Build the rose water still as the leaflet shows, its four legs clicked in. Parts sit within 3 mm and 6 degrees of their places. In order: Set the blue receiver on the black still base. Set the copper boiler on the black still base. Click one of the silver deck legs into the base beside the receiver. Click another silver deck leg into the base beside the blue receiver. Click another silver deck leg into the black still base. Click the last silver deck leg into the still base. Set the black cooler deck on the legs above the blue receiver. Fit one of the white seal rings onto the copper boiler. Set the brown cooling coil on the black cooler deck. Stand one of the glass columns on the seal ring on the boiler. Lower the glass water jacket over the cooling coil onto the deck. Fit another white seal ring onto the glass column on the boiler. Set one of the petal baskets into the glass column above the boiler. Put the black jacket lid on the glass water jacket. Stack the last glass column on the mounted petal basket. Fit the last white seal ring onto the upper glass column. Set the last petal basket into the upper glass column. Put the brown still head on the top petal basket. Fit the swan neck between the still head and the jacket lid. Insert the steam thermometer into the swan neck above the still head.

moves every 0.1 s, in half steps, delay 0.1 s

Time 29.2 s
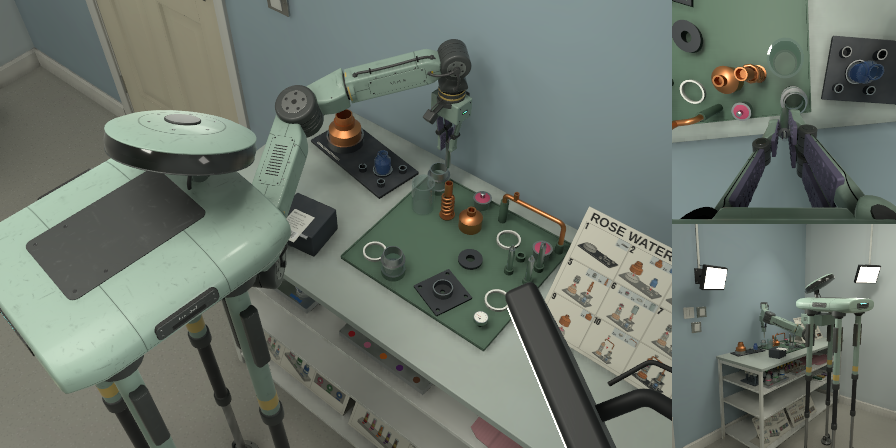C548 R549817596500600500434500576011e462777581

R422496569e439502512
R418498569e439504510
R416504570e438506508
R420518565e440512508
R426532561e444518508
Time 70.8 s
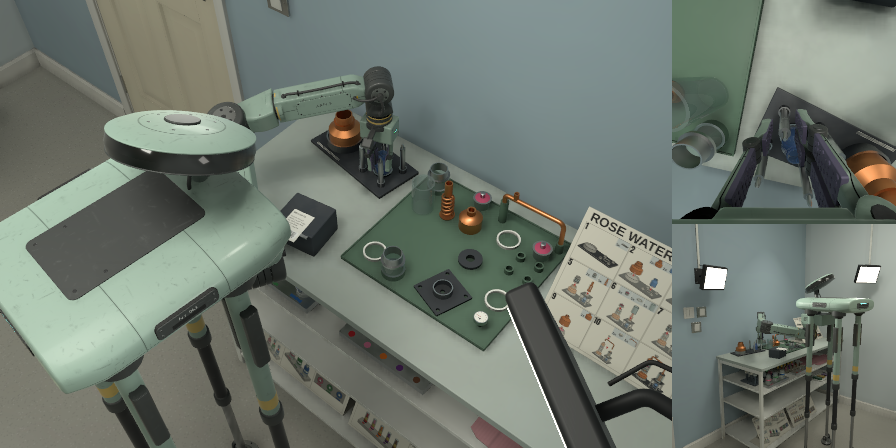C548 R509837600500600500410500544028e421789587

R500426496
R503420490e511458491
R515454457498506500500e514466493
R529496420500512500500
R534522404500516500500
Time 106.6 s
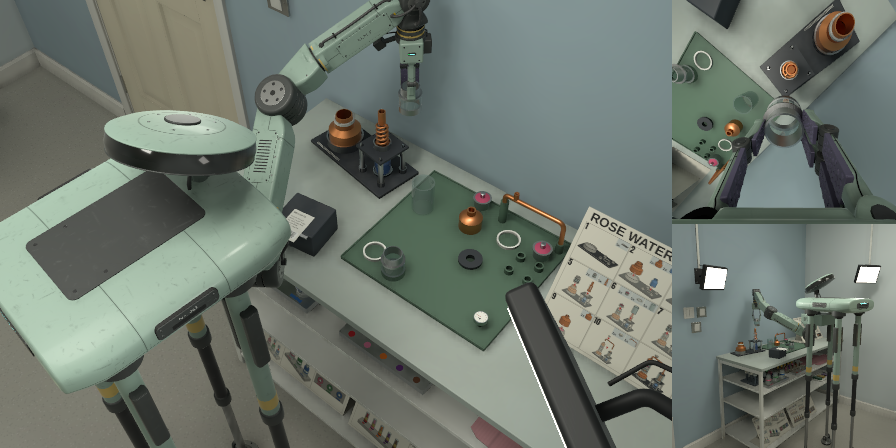C548 R526785612501600500501500600045e453765578

R418500567e458498505
R418506567e460504505
R418514567e462510506
R422524565e462514508
R426534561e463520510
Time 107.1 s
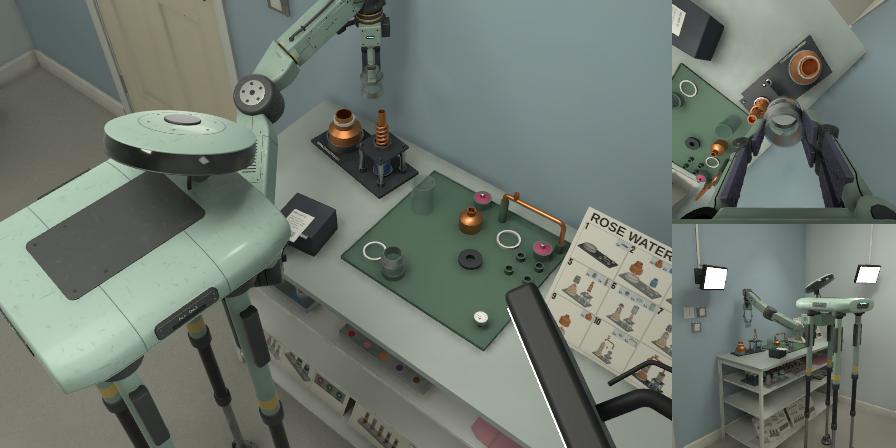C548 R502787633501600500501500600045e439766580

R432550557e459526511
R443570548
R460582533
R479586517
R492574507e466534508
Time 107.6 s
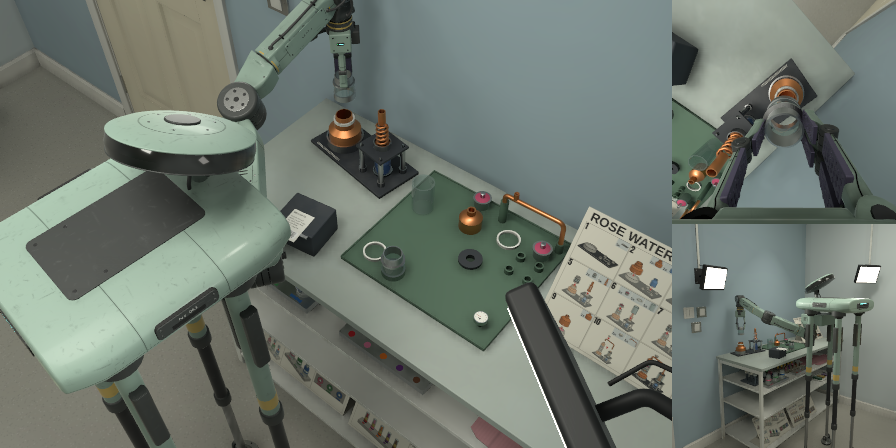C548 R487804645500600500501500600045e428777584

R500554500
R500530498
R500514500
R500502500
hold
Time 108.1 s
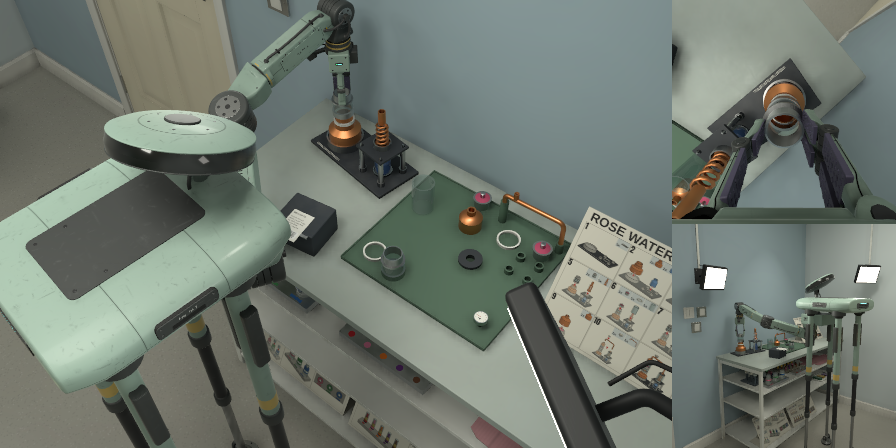C548 R487815645500600500501500600045e425780585

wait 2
R502502500
R502504500
R502508500
R500508500
R500508500
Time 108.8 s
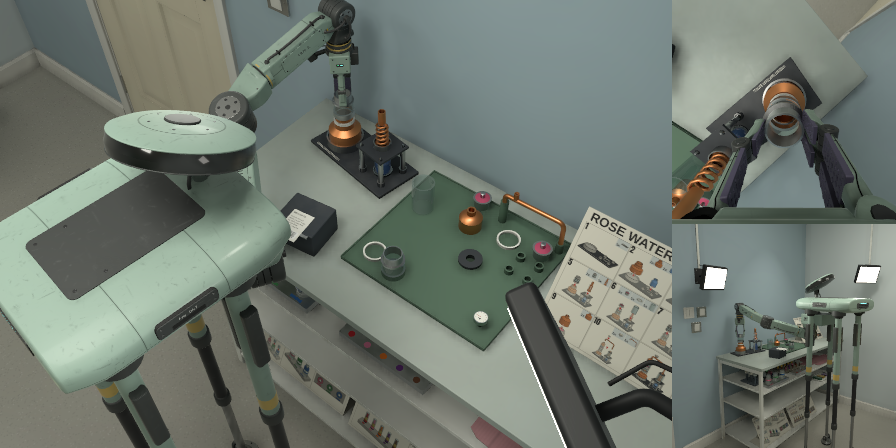C548 R487817645500600500501500600045e425781585

R500508500
R500510500
R498510500
R498508500
R500506500
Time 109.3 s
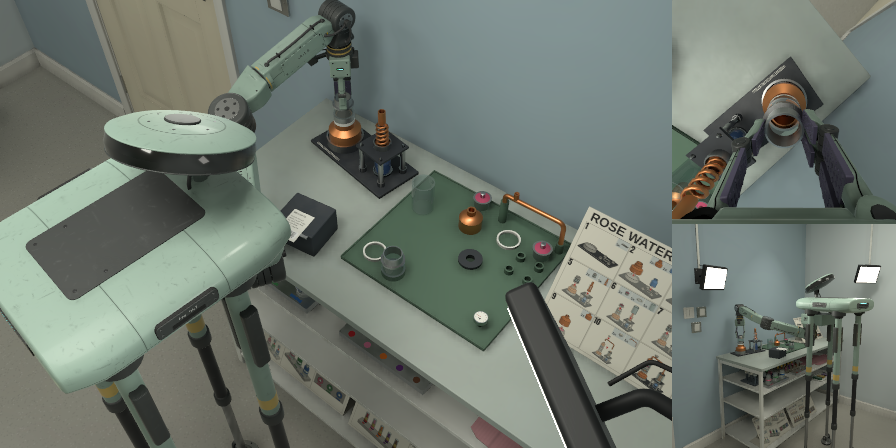C548 R487819645500600500501500600045e424782585

hold
hold
R500500500
hold
hold
hold
R500500500500500500514
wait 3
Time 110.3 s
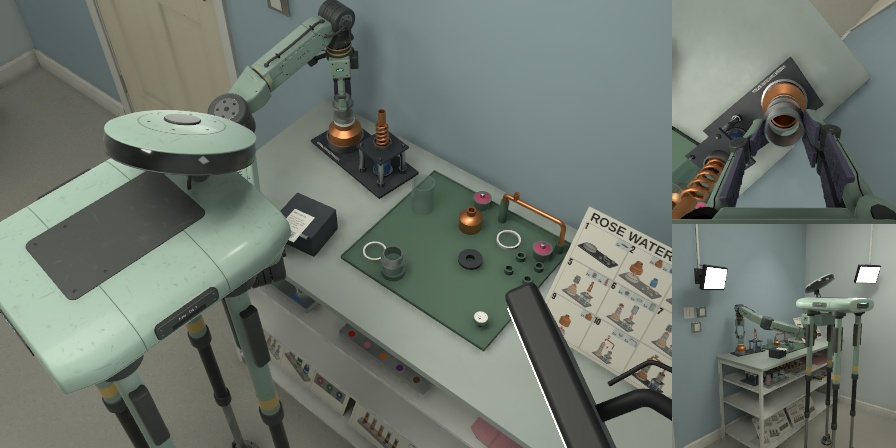C548 R487819645500600500501500600056e424783585

hold
hold
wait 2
R500478500500500500514
R504456498
R525444488
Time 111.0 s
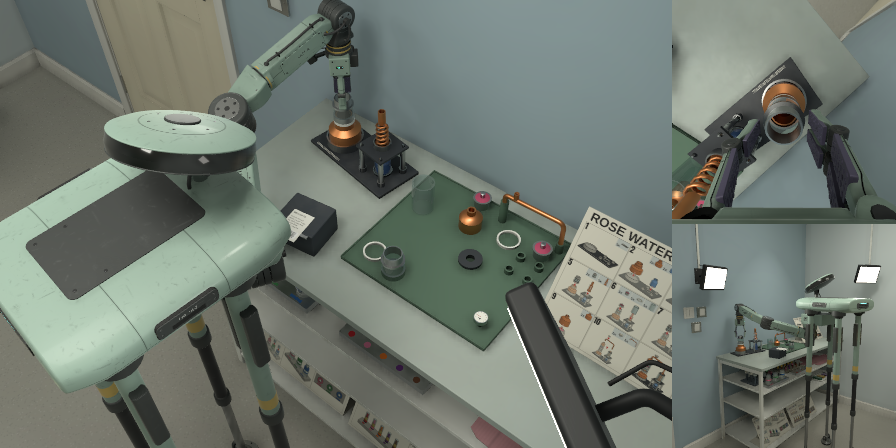C548 R487816646500600500501500600063e424782585

R549448479
R576472469e554478498
R594498462e556490500
R601512455e558502502
R597516452e554506500
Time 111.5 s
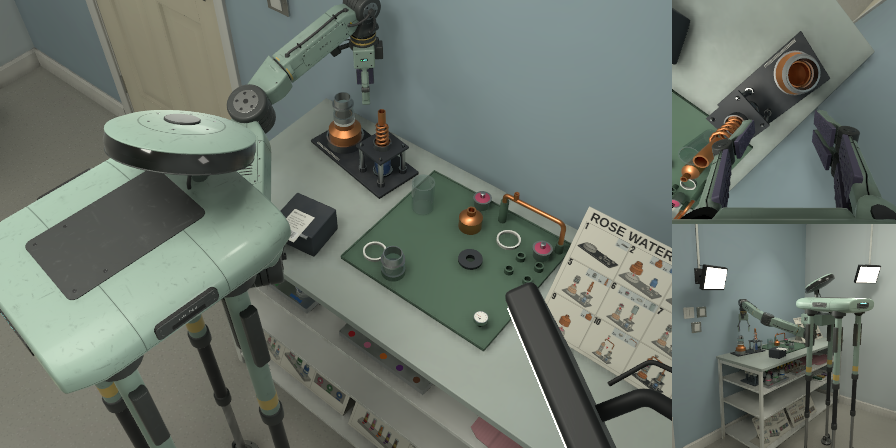C548 R505809638500600500501500600074e436777585

R592516440e546504499
R584514430e536504500
R573514417e524504500
R558516410e510502499
R544516401e500502500
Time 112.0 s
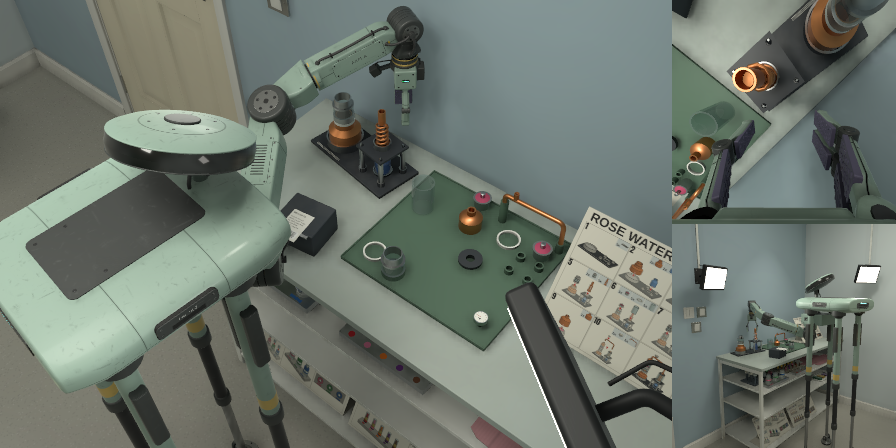C548 R527813619500600500501500600074e448778585

R529516394e496502502
R519516393e490504503
R511518393e490504503
R507530399e492504503
R506540413
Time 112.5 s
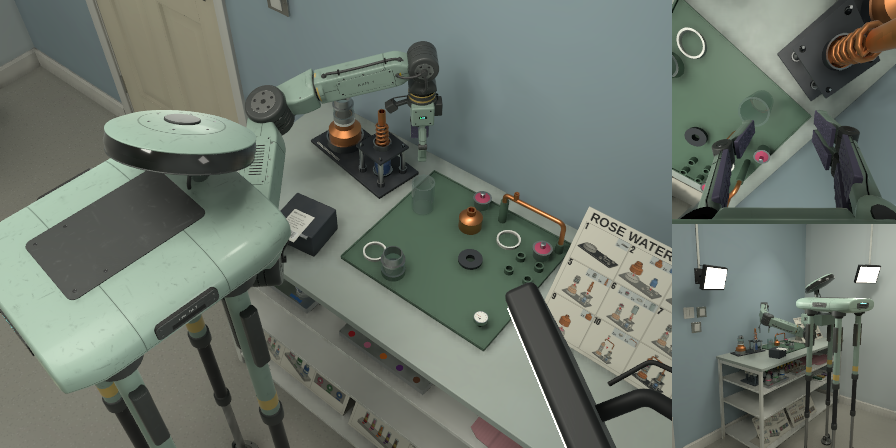C548 R534819588500600501501499600074e446778585

R502546442
R500544470
R499526490
R500508498
R500500500
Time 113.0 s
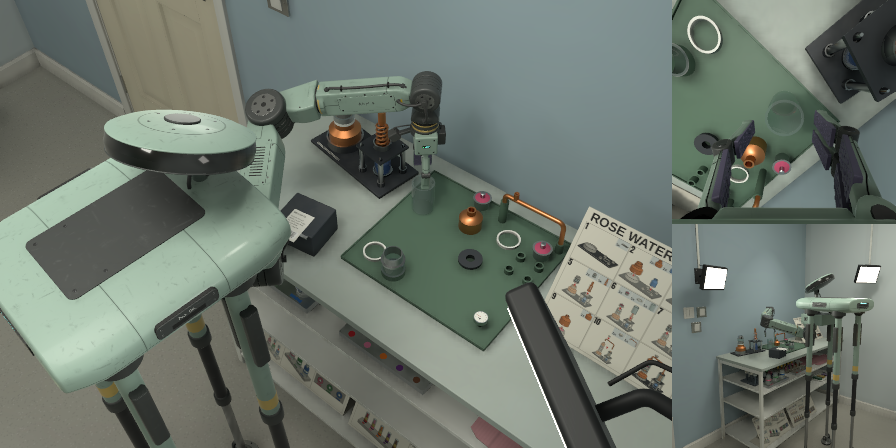C548 R535827579500600500501500600074e446782586

hold
R500502500
R500512500
R500526500
R500540502e496514504
R500548502e496516504
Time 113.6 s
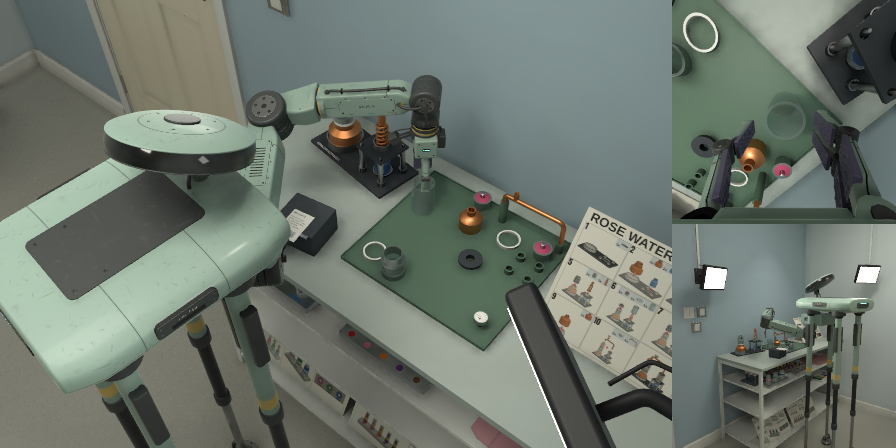C548 R535831579500600500501500600074e446784587

R498540500
R500528500
R500514500
hold
hold
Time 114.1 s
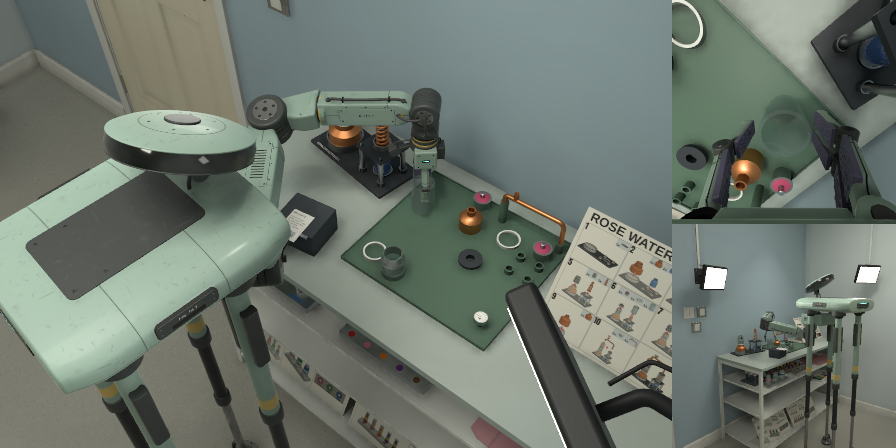C548 R535839579500600500501500600074e445787588

hold
R500500500500500500474
hold
hold
hold
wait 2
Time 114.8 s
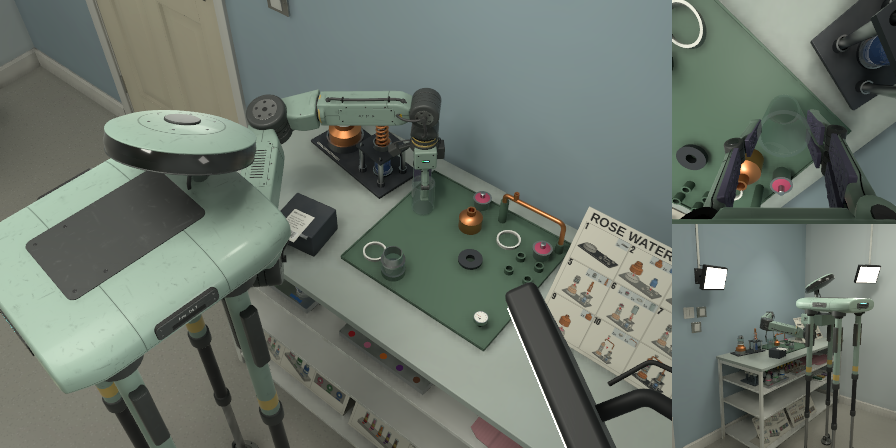C548 R535839580500600500501500600057e445787588

hold
hold
R500492500
R500476500
R500454500
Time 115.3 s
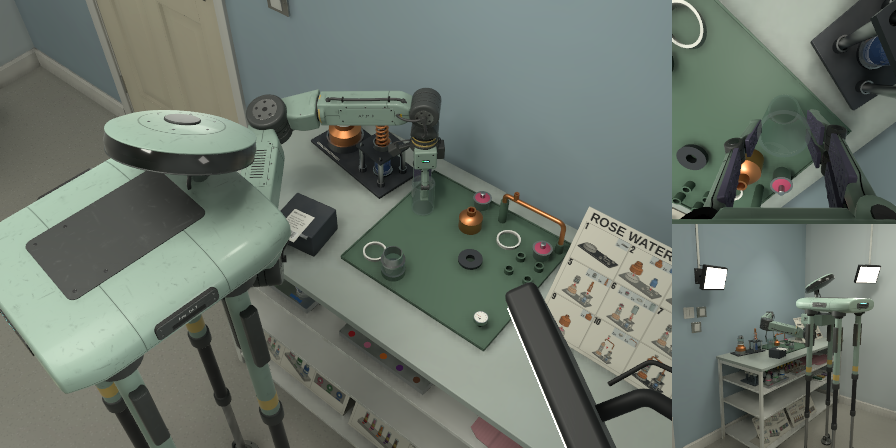C548 R535839579500600500501500600057e445787588

R498430502e503464490
R495414508e501452486
R489402517
R482402527
R474406536
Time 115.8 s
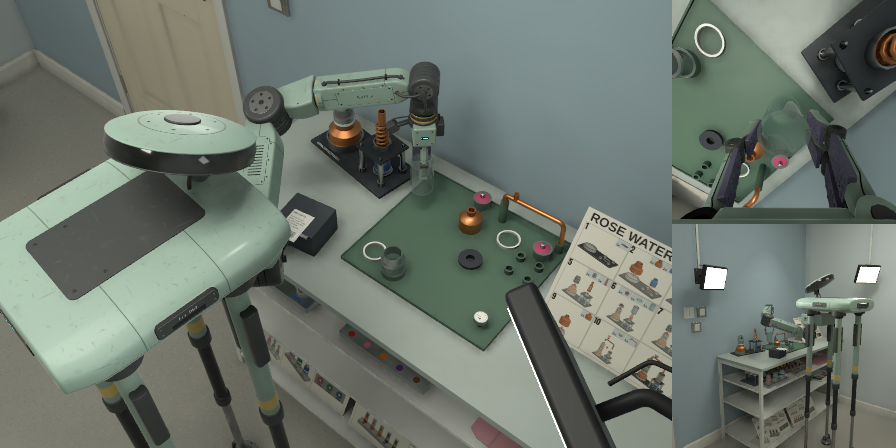C548 R533816582500600500501500600056e445776584

R469412544e489460485
R467416548e489460483
R463420552e491466485
R460422559e493470486
R456426563e495470486
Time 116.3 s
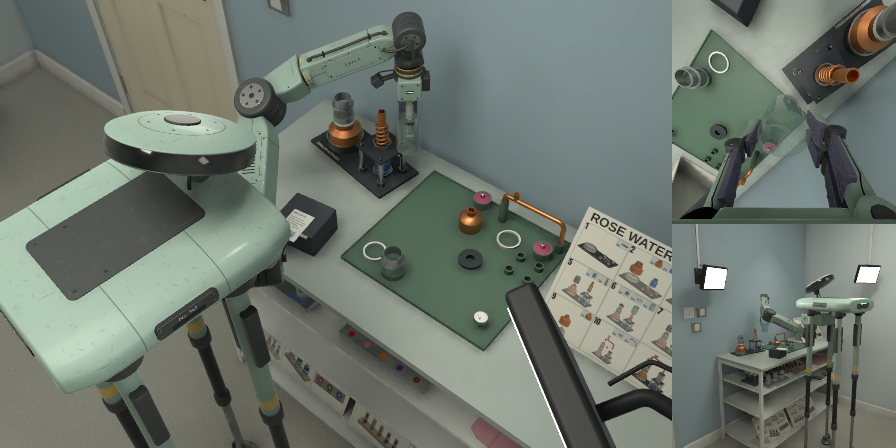C548 R524793595500600499501501600056e442767580

R456430565e497464480
R458448563e495464480
R458474561e489478487
R467504548e486496499
R484526525e484510507
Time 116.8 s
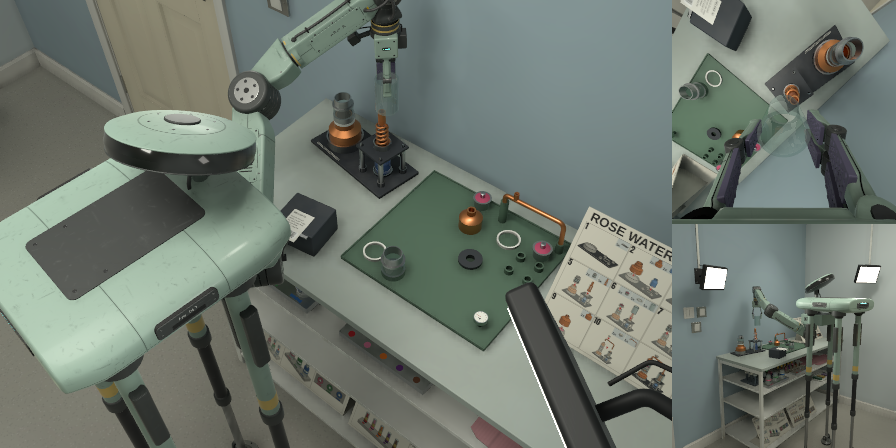C548 R512780612500600499501501600056e439761577

R496526506e488510507
R500514500
R500502500
hold
hold
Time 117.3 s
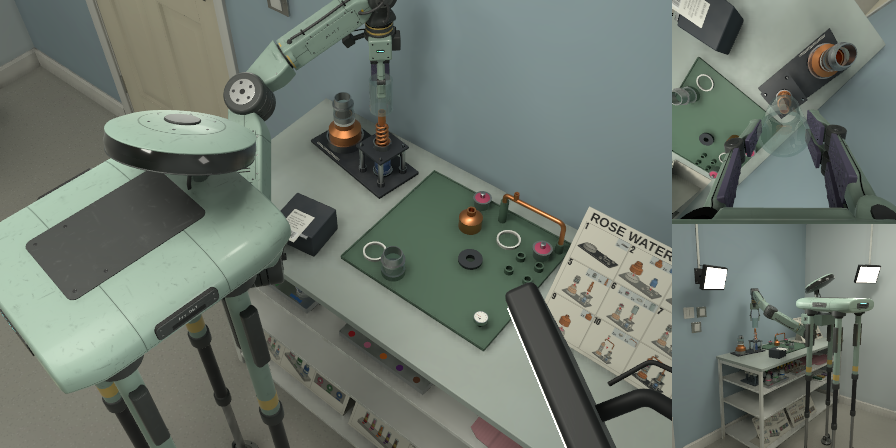C548 R511784614500600500501500600056e438762578

R500510500
R500524500
R500542500
R500552500
R500560500e479524511
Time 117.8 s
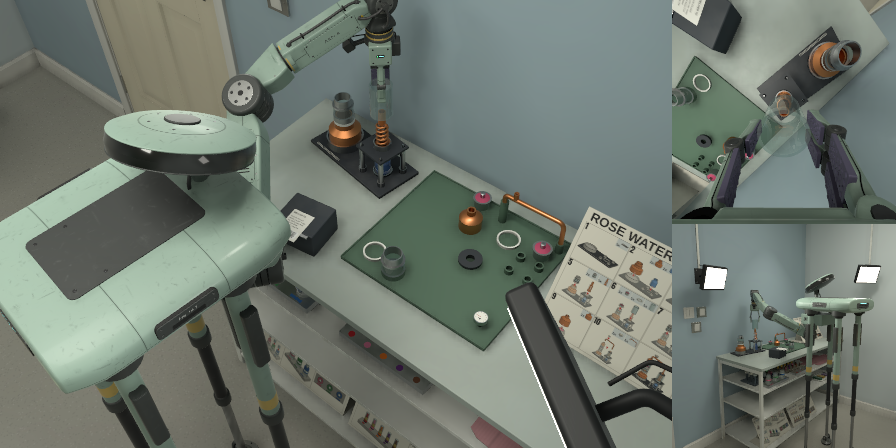C548 R511791614500600500501500600056e435767580

R500562500e479524509
R500560498e483526511
R500554500e485524509
R500542500
R500528500
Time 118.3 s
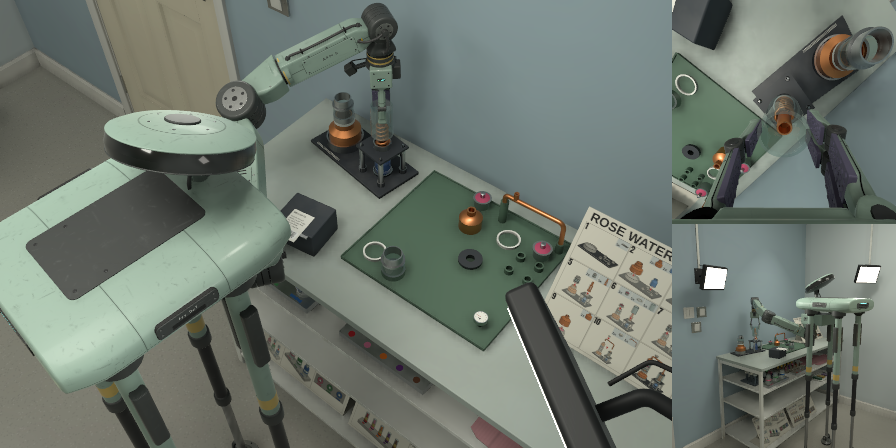C548 R511806614500600500501500600056e431772583

R500512500
hold
R500498500
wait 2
R498502500
R498504500
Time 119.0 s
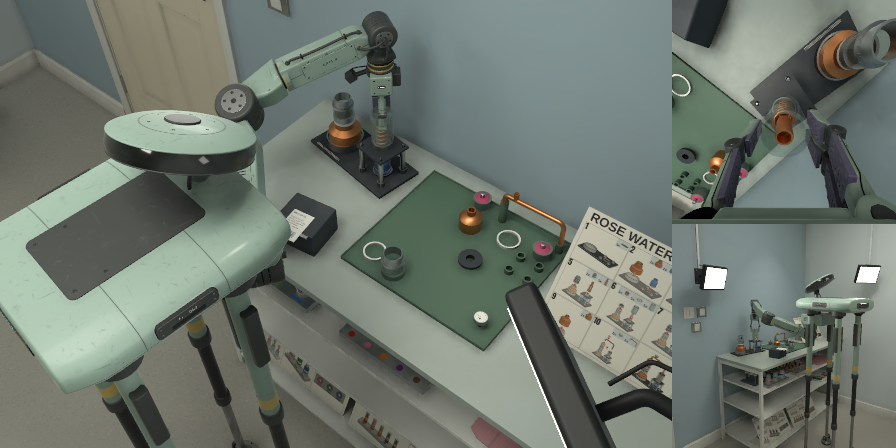C548 R511810614500600500501500600056e430774583

R498506500
R500508500
R500510500
R500510500
R500508500
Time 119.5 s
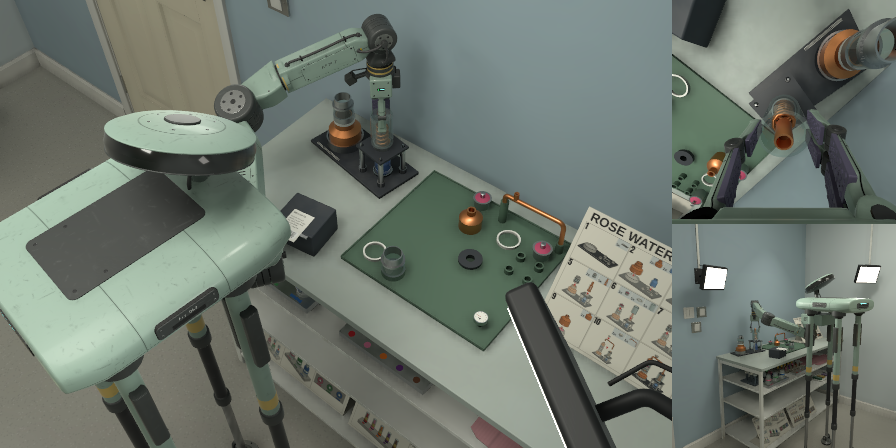C548 R511812614500600500501500600056e429775584

R500508500
R500508498
R498508500
R498508500
R500508500
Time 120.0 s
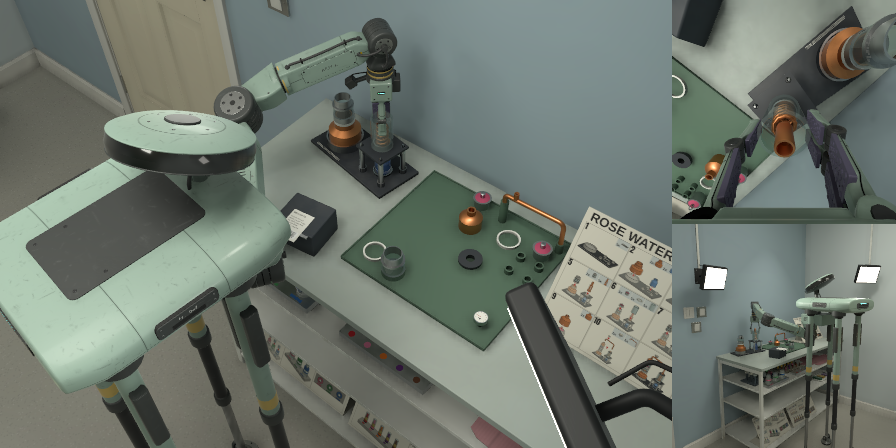C548 R511815614500600500501500600056e429777584

hold
hold
R500500500
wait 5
R500500500500500500515
hold
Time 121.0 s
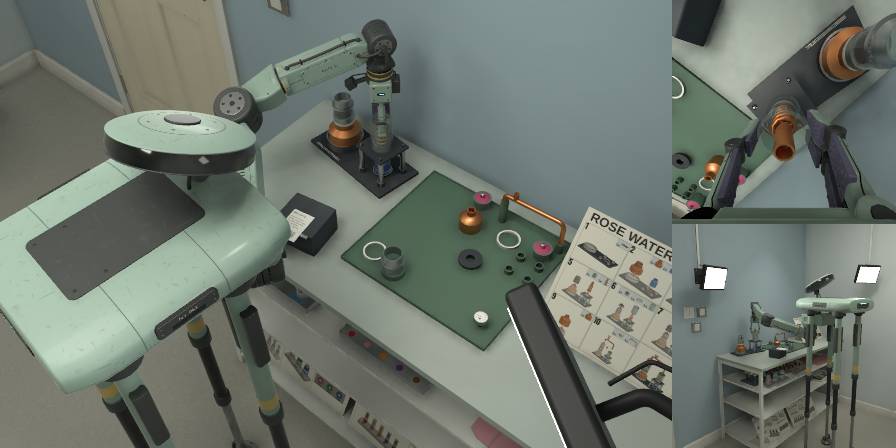C548 R511815614500600500501500600056e428777584

hold
hold
hold
hold
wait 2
R500480500
